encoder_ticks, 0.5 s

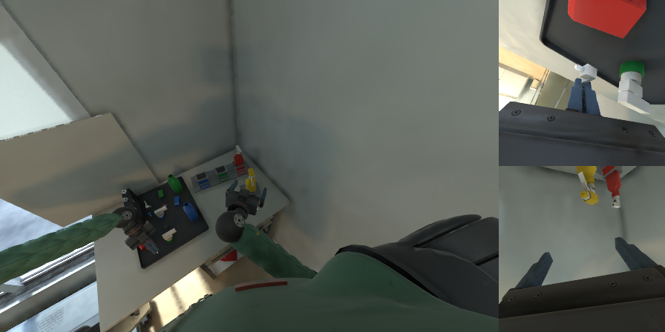R joints -7 13 -43 140 -63 -96 54, 491 -130 348, 78 -52 -35, 56 83 0, 110. L joints 47 62 -90 102 103 -72 -108, 467 336 64, -56 -36 -74, 64 -76 -11, 3. Torso joints 945. Base. Camera 134 -17 902, 63 -19 -75, -29 -96 0
1973,2197,1556,3637,1335,959,2667,110,2585,2752,1022,3209,3218,1232,823,3,945,0,0,2048

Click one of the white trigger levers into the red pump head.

1973,2196,1556,3637,1336,959,2665,110,2659,2735,1023,3257,3280,1252,1346,0,945,0,0,2048
